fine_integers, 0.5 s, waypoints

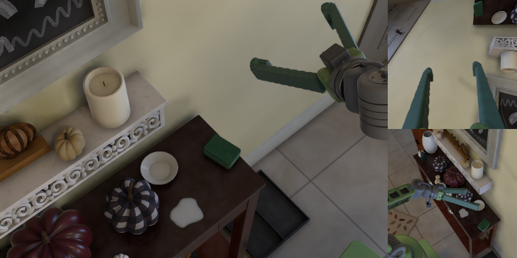R 572 -101 1370, 70 -45 -56, 26 89 -38, 140. Camera 274 494 2125, 35 -38 -86, -74 -67 -1
57236,-10058,136990,1015,22198,-5918,14000

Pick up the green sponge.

59235,-10345,128344,7173,22585,-2016,14000
